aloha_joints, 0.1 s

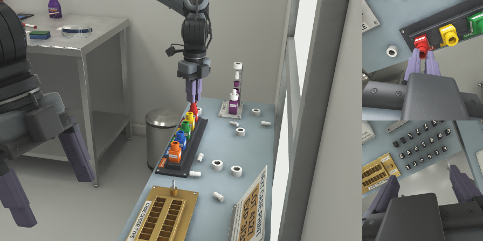R joints -19 -4 4 127 9 -87 -14, 380 -275 272, 34 0 -94, 0 -100 0, 94. L joints -30 36 10 98 -63 -49 49, 218 429 103, 0 0 -100, -29 -96 0, 13. Torso joints 758. Base. Camera 713 -544 586, -43 78 -46, 87 49 1
[-0.518, 0.627, 0.170, 1.717, -1.104, -0.860, 0.861, 0.14, -0.336, -0.065, 0.075, 2.214, 0.150, -1.524, -0.249, 1.00, 0.758, 0.000, 0.000, 0.000]

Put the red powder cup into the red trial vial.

[-0.512, 0.623, 0.155, 1.696, -1.073, -0.857, 0.834, 0.14, -0.336, -0.065, 0.075, 2.214, 0.150, -1.525, -0.249, 1.00, 0.758, 0.000, 0.000, 0.000]
